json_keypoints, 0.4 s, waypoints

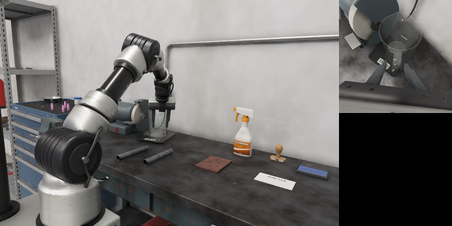R 682 264 104, 35 34 -87, 69 -72 0, 60. Camera -264 -502 397, 79 59 -19, 60 -80 3
{"arm": {"points": [639.7, 223.4, 208.9, 654.3, 293.0, 104.3, 709.7, 235.6, 104.3]}}

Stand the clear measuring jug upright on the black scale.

{"arm": {"points": [609.9, 195.3, 275.2, 624.2, 264.6, 170.4, 679.7, 207.3, 170.5]}}
